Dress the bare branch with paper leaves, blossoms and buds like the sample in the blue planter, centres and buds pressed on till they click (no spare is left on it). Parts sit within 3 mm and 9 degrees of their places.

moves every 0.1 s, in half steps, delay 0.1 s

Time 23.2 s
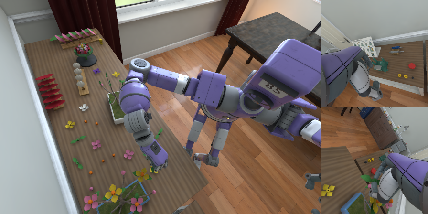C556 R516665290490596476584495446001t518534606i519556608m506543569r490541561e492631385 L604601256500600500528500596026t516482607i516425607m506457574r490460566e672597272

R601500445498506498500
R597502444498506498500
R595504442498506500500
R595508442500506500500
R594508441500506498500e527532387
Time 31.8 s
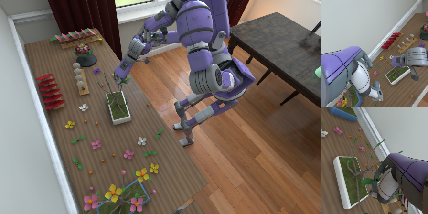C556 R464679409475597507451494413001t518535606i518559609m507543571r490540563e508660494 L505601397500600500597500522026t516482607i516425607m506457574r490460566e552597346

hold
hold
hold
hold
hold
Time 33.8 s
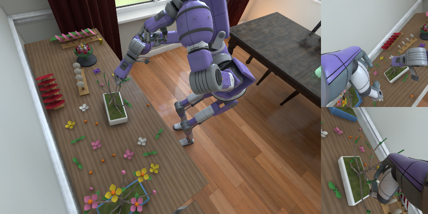C556 R464679409475597507451494413002t518535606i518561610m507543571r490540563e508660494 L505601397500600500597500522026t516482607i516425607m506457574r490460566e552597346

hold
hold
hold
hold
hold
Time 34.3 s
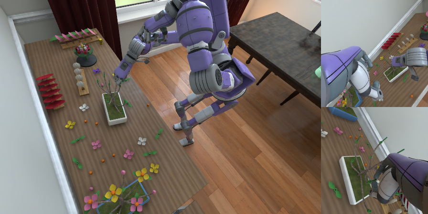C556 R464679409475597507451494413002t518535606i518561610m507543571r490540563e508660494 L505601397500600500597500522026t516482607i516425607m506457574r490460566e552597346

hold
hold
hold
hold
hold
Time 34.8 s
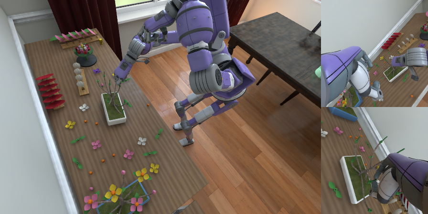C556 R464679409475597507451494413002t518535606i518561611m507543571r490540563e508660494 L505601397500600500597500522026t516482607i516425607m506457574r490460566e552597346

hold
hold
hold
hold
hold
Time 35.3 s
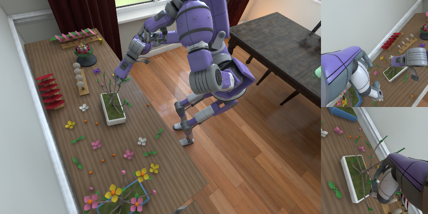C556 R464679409475597507451494413002t518535606i518561611m507543571r490540563e508660494 L505601397500600500597500522026t516482607i516425607m506457574r490460566e552597346

hold
hold
hold
hold
hold
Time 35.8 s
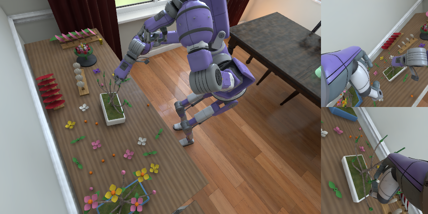C556 R464679410475597507451494413002t518535606i517561611m507543571r490540563e508660494 L505601397500600500597500522026t516482607i516425607m506457574r490460566e552597346

hold
hold
hold
hold
hold
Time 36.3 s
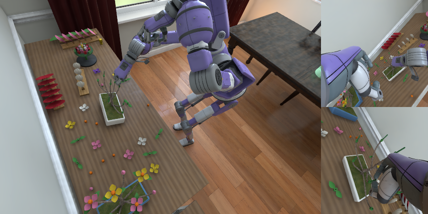C556 R464679410476597508451494413002t518535606i517561611m507543571r490540563e508660494 L505601397500600500597500522026t516482607i516425607m506457574r490460566e552597346

hold
hold
hold
hold
hold
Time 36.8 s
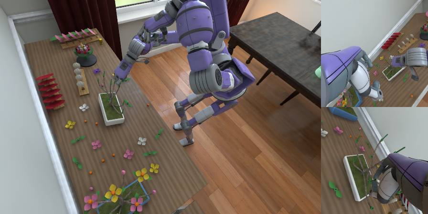C556 R464679410476597508451494413002t518535606i517561611m507543571r490540563e508660494 L505601397500600500597500522026t516482607i516425607m506457574r490460566e552597346

hold
hold
hold
hold
hold
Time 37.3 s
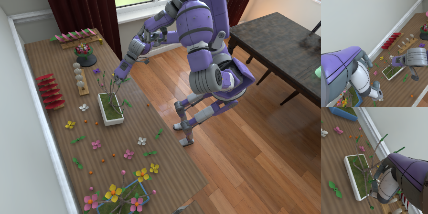C556 R464679410476597508451494413002t518535606i517561611m507543571r490540563e508660494 L505601397500600500597500522026t516482607i516425607m506457574r490460566e552597346

hold
hold
hold
hold
hold
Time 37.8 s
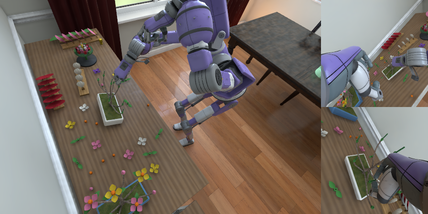C556 R464679410476597508451494413002t518535606i517561611m507543571r490540563e508660494 L505601397500600500597500522026t516482607i516425607m506457574r490460566e552597346

hold
hold
Ri501495497
hold
R500506500498502498500t500503501i500501500m500500502r500500503
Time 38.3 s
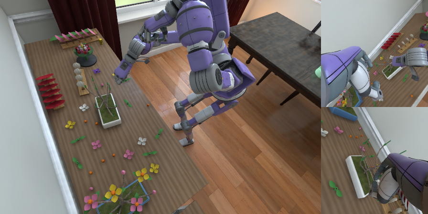C556 R464679410476597508450494413000t518535606i519555608m507543571r490540563e508660494 L505601398500600500597500522026t516482607i516425607m506457574r490460566e552597346

R502526500497506495500
R502530502497506495500m500500502
hold
R500502500
hold
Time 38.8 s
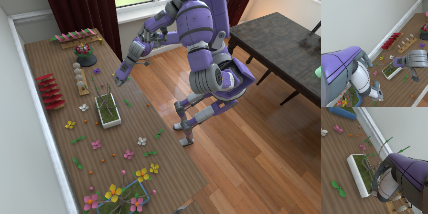C556 R464684410478597507447494415000t518538607i519556608m507543573r490540566e509663495 L505601397500600500597500522026t516482607i516425607m506457574r490460566e552597346

R502506500502502502500
R504520499506504509500
R507536497511508517500
R509548494516510522500
R512556492520512524500
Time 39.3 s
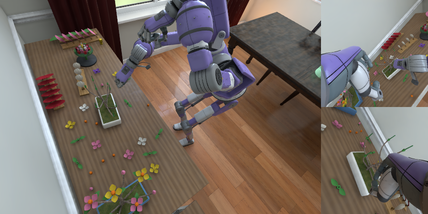C556 R465688410472595512445494417000t518538607i519556608m507543574r490540566e510665494 L505601397500600500597500522026t516482607i516425607m506457574r490460566e552597346

R512558492520512524500
R512560492520512524500
R512562492521514527500
R512562492523514525500t499495500i499505500e510524459
R512562492523512525500t500492500i499508500e511522455
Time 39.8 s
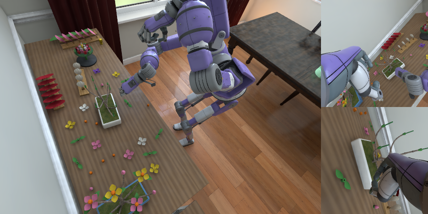C556 R467703409454583533437495423000t518538607i519556608m507543574r490540566e513672487 L505601397500600500597500522026t516482607i516425607m506457574r490460566e552597346

R510564492524512523500e514524452
R507562493522512521500
R505554495518510520500
R503544496515508515500
R500528498511506508500
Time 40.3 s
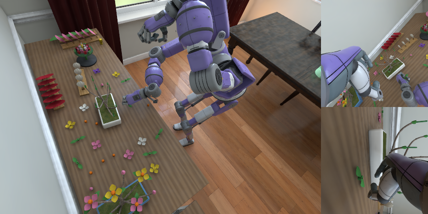C556 R469719408444562554429497430008t518530607i518564608m507543574r490540566e517679474 L505601397500600500597500522026t516482607i516425607m506457574r490460566e552597346

R500514498505502503500
hold
hold
R500510500
R500520500
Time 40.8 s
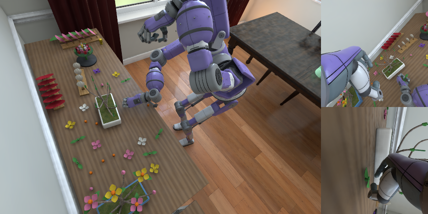C556 R469722408442557558428497431008t518530607i518564608m507543574r490540566e518681471 L505601397500600500597500522026t516482607i516425607m506457574r490460566e552597346

R500522500
R500518500
hold
hold
hold
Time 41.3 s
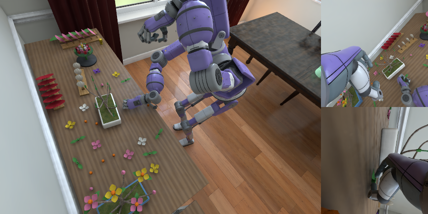C556 R469727408442557558428497431008t518530607i518564608m507543574r490540566e520682470 L505601397500600500597500522026t516482607i516425607m506457574r490460566e552597346

R500500502t500505500i501495500
hold
Ri501495500
Ri500496500
Rt500499499i500498499r500500499
Rm500500498r500500497
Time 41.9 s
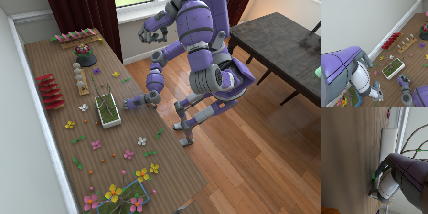C556 R469727408442557558428497431002t518534607i519559608m507543574r490540566e520682470 L505601397500600500597500522026t516482607i516425607m506457574r490460566e552597346

Rt500501499i500498499m500500497
Rt500502499r500500497
Rm500501498r500501498
Rt500502499i500498499
Rm500500499
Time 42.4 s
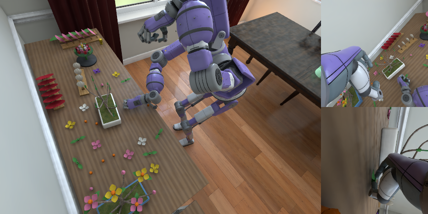C556 R469727408442557558428497431002t518534606i518558608m507543571r490541562e520682470 L505601397500600500597500522026t516482607i516425607m506457574r490460566e552597346

R500498500496500497500
R500492500489500492500
R500490500483500484500
R500488500480500480500
R498486502476500479500e489488533
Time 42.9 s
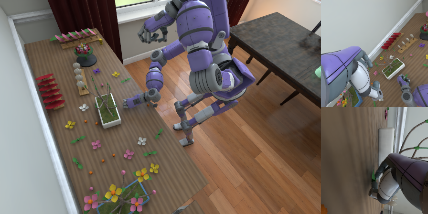C556 R469726408446565554427497431002t518534606i518558608m507543570r490541562e519682473 L505601397500600500597500522026t516482607i516425607m506457574r490460566e552597346

R498482502474500476500
R498482502473498474500
R500482502473498474500
R500484502472500476500
R498484502472500476500
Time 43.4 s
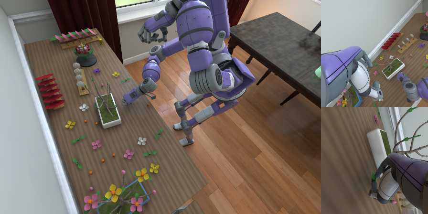C556 R470722408463586535427497431002t518534606i518558607m507543570r490541562e517680482 L505601397500600500597500522026t516482607i516425607m506457574r490460566e552597346

R498486502473500474500
R498486502473500474500
R500488502472498476500
R500490502472498476500
R498492502473500474500
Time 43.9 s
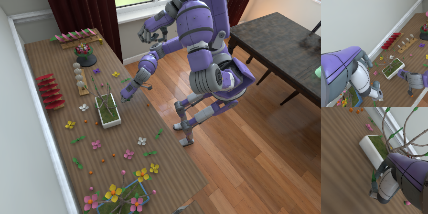C556 R470719407485598511427496432002t518534606i518558607m507543570r490541562e517680490 L505601397500600500597500522026t516482607i516425607m506457574r490460566e552597346

R498492502475500474500
R500494502472500476500e503500523
R500496502472500476500
R498498502472500476500
R498500502473498474500
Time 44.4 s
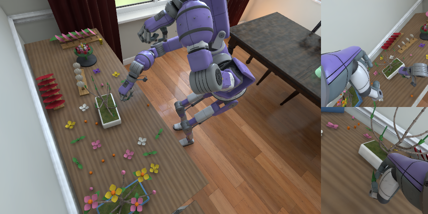C556 R471717406508599486426496433002t518534606i518558607m507543570r490541562e519681496 L505601397500600500597500522026t516482607i516425607m506457574r490460566e552597346

R500502500473498474500
R500502502473500474500
R500504502472500476500
R500508500472500476500
R500508500472500476500
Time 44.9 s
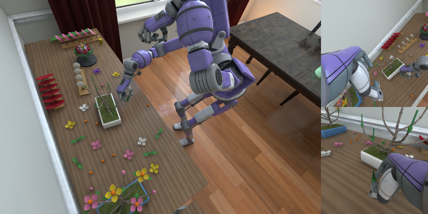C556 R472717406531587461426497433002t518534606i518557607m507543570r490541562e521684498 L505601397500600500597500522026t516482607i516425607m506457574r490460566e552597346

R500508500473498474500
R500508500474498476500
R500510500478500479500
R500510500481500482500
R500510500483500484500
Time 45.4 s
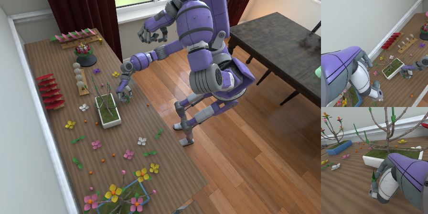C556 R472718405548566443425497433002t518534606i518557607m507543570r490541562e524688495 L505601397500600500597500522026t516482607i516425607m506457574r490460566e552597346

R500506498486500489500
R500504500
hold
hold
Rt500501500i500499500
Rt500499500i500499500
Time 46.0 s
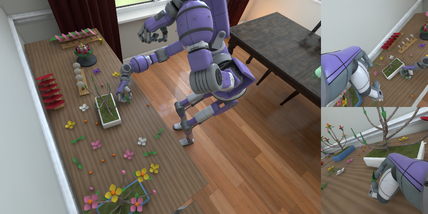C556 R472719405554556437425497434002t518534606i518557607m507543570r490541562e526690492 L505601397500600500597500522026t516482607i516425607m506457574r490460566e552597346

Ri500501500
Rt500498500i500502500
Rt500498500i500503500
Rt500497500i499503500
Rt500495500i499507500m500500502r500500502
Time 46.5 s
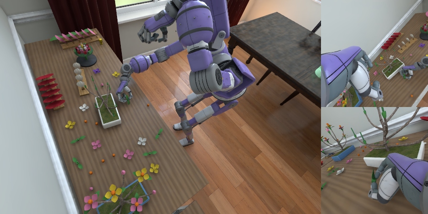C556 R472719405554556437425497434005t518532606i518559608m507543570r490541562e526690492 L505601397500600500597500522026t516482607i516425607m506457574r490460566e552597346

Rm500500503r500499503
Rm500500503r500499503
Ri500502500m500500502
Rm500500502r500500501
Rr500500501
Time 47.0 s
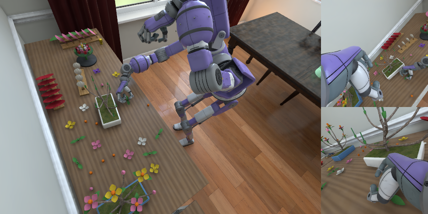C556 R472719405554556437425497434013t518527606i517566608m507543573r490540565e526690492 L505601397500600500597500522026t516482607i516425607m506457574r490460566e552597346

hold
hold
R500498500
R500482500
R500464500502500500500
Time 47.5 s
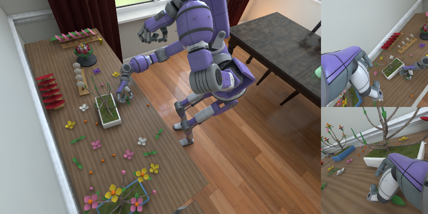C556 R472719405554556437425497434013t518527606i517567608m507543574r490540566e526690492 L505601397500600500597500522026t516482607i516425607m506457574r490460566e552597346

R502464498507496506500
R507474493512492513500
R515478487517490518500
R527478479522488521500
R536476473524486523500
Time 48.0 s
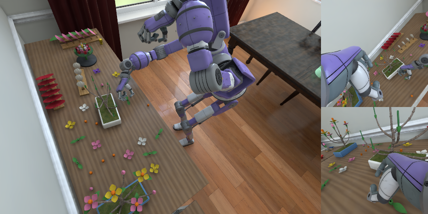C556 R475711403551567446430497429013t518527606i517567608m507543574r490540566e523687495 L505601397500600500597500522026t516482607i516425607m506457574r490460566e552597346

R544476466521484525500
R551478461521484527500e483478494
R558480457521484527500
R562482455519484526500
R565484452517484526500
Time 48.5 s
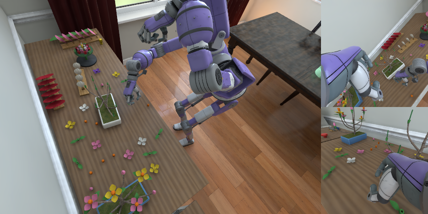C556 R488706394538587469442497419013t518527606i517567608m507543574r490540566e518681494 L505601397500600500597500522026t516482607i516425607m506457574r490460566e552597346

R565484452517484526500
R568486448517484528500
R567486450516484530500
R564488454515486528500
R553490462512488521500
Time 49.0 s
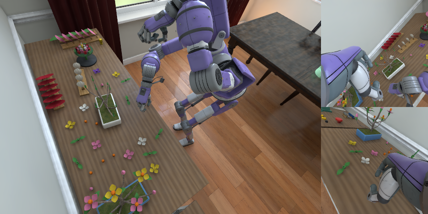C556 R505703381516598488455496411013t518527606i517567608m507543574r490540566e515678482 L505601397500600500597500522026t516482607i516425607m506457574r490460566e552597346

R536494473507492516500
R519496486
R507498495502498502500
hold
hold
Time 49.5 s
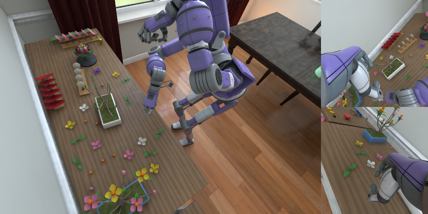C556 R512701377506600494460497408013t518527606i517567608m507543574r490540566e515676474 L505601397500600500597500522026t516482607i516425607m506457574r490460566e552597346

B501500501
B508498507
B522495519
B538492532
B549490542
B555489547
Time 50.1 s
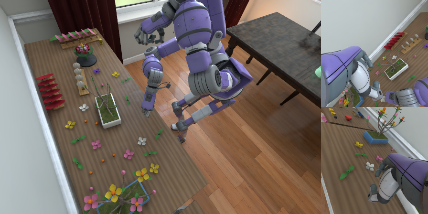C556 R507701371507600494465497406013t518527606i517567608m507543574r490540566e505676469 L500601392499600500596501527026t516482607i516425607m506457574r490460566e549597343

B553489545
B545490539
B534493530
B519496518
hold
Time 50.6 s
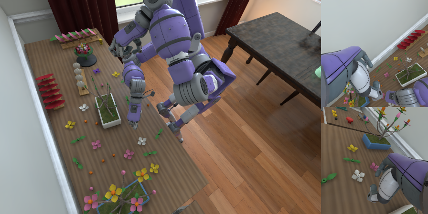C556 R491702354508600495480497402013t518527606i517567608m507543574r490540566e475676450 L480601373500600500591500542026t516482607i516425607m506457574r490460566e538597333

hold
hold
hold
hold
hold
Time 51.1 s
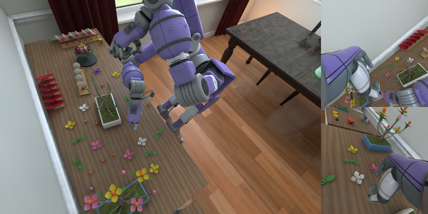C556 R491701353508600495481497402013t518527606i517567608m507543574r490540566e473676449 L481601372500600500590500543026t516482607i516425607m506457574r490460566e538597332

hold
hold
hold
R510508482500494500500
R520518461500486502500
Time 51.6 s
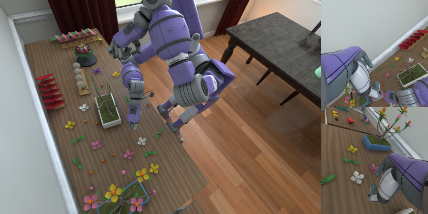C556 R491701353508600495481497402013t518527606i517567608m507543574r490540566e473676449 L480601372500600500590500543026t516482607i516425607m506457574r490460566e538597332

R530528443499478504500
R534532431499474504500
R540536424499472506500e526482434
R542538423499472506500e520460431
R537536428497474505500e520454433
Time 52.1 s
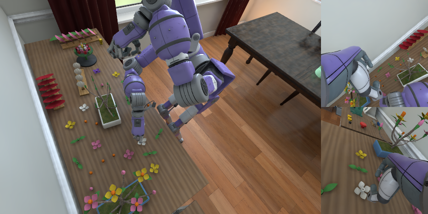C556 R499709337506600497501497400013t518527606i517567608m507543574r490540566e479674435 L480601372500600500590500543026t516482607i516425607m506457574r490460566e538597332

R532536431497476505500t500503500i500497500e529462437
R524534450497480505500t500502500i500498499m500500499e532482451
R515528468497486505500i500498499m500500498r500500498
R507516485t500499500m499500500r500500501
R503506496498498500500t500501500i500499500m500500499r500500499
